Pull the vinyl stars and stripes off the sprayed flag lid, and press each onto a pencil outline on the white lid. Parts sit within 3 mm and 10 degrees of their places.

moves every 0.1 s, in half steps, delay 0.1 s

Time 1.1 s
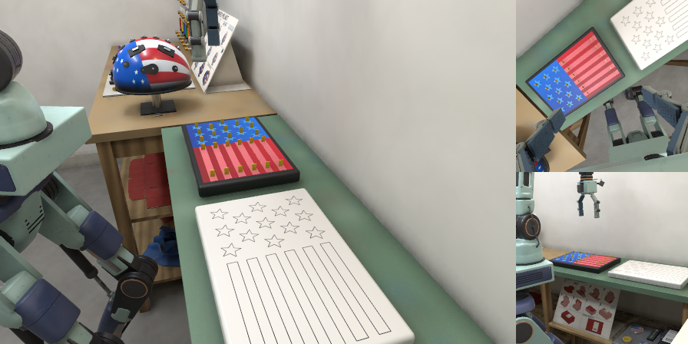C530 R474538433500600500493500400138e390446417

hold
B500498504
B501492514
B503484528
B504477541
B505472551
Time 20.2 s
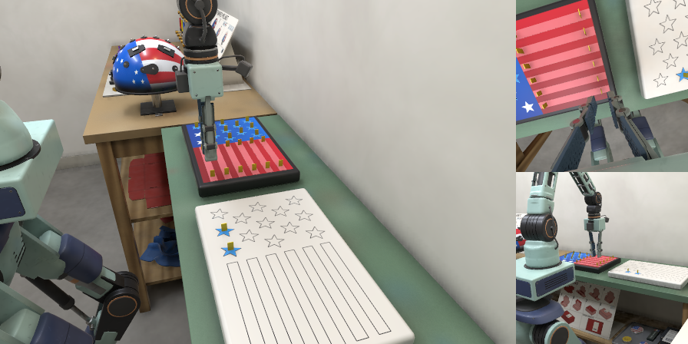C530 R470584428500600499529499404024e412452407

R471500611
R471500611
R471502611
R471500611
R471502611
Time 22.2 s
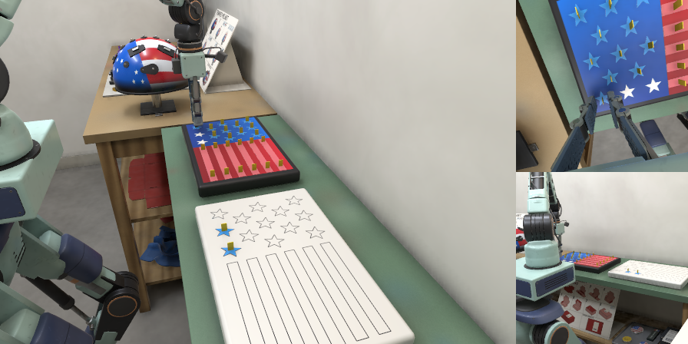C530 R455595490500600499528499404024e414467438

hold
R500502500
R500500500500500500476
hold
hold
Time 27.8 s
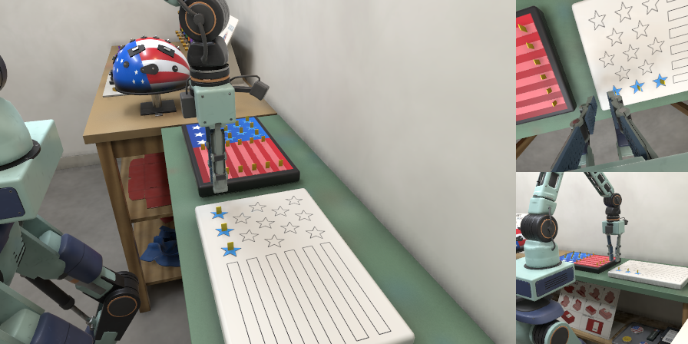C530 R479585397500600500529500404024e417453397

R485494608
R485498610
R486500606
R485500608e495508544
R484500606
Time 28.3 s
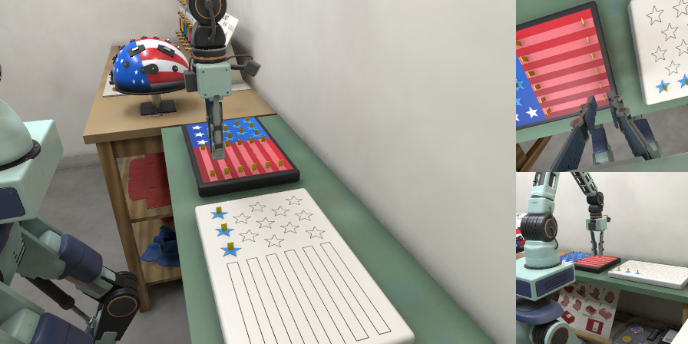C530 R475584429500600499529499404024e415454407

R485500608
R486500606
R485502608
R485506608
R487512601
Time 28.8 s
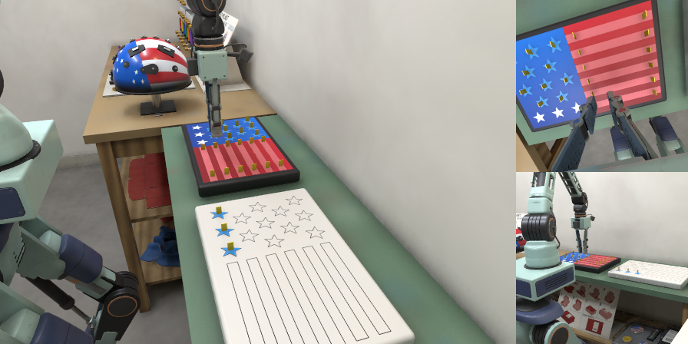C530 R471585458500600499529499404024e415458420

R487520590
R489524575
R493526555
R496520533
hold
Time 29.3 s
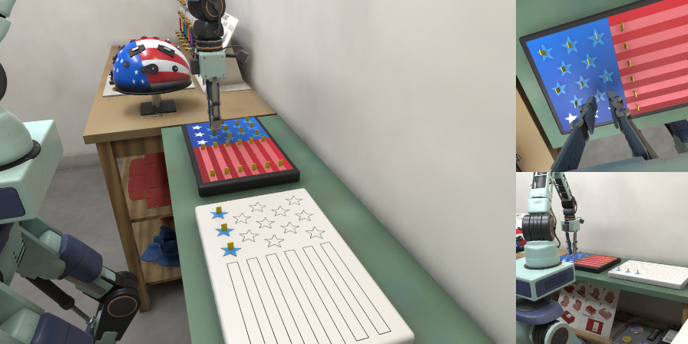C530 R470590473500600499529499404024e418464430

hold
hold
R500500500
R500504500
R500516500
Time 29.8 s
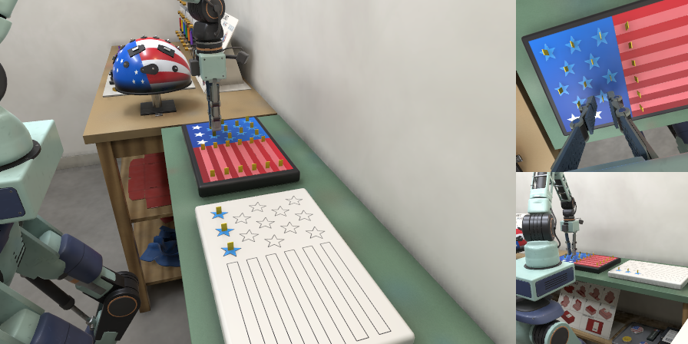C530 R470591474500600500529500404024e418464430

R499526498
R500524500
R500514500
R500504500500502500500
hold
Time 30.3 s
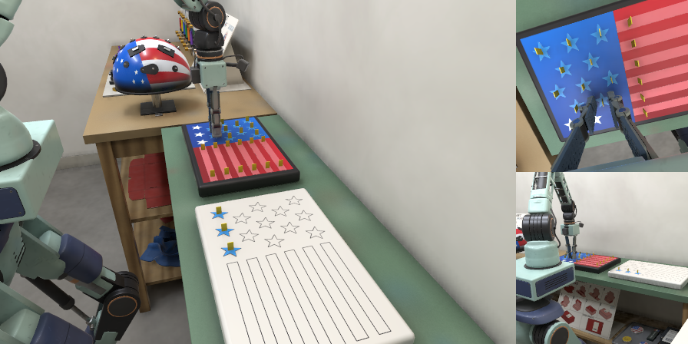C530 R469595474500600500528500404024e420466432

R500500500500500500500
R500500500500500500476
hold
hold
hold
hold
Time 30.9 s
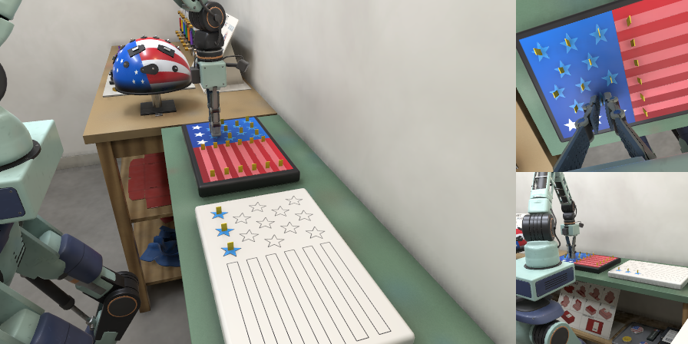C530 R469595474500600500528500404001e420466432

hold
hold
hold
hold
hold
R500478500
